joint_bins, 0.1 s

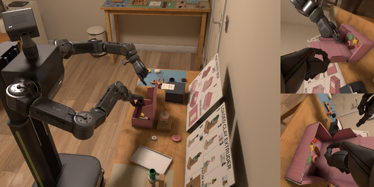R joints 73 15 -89 96 35 -65 21, 546 61 89, 39 -27 -88, 51 86 -4, 0, tips 27 66 79, 24 92 102, 5 34 54, -8 32 49, -18 32 46. L joints 42 61 -38 109 79 -49 -59, 567 237 181, 64 5 -76, -16 99 -7, 0, tips 28 -66 79, 24 -92 102, 4 -34 54, -8 -31 50, -18 -32 45. Torso joints 701. Base. Camera 737 -993 1029, -14 78 -61, 99 14 -4

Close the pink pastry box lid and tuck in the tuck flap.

127 138 126 140 122 133 125 0 128 128 128 128 128 128 128 128 128 128 128 128 128 128 128 135 124 127 129 125 122 134 0 128 128 128 128 128 128 128 128 128 128 128 128 128 128 128 128 128 128 128
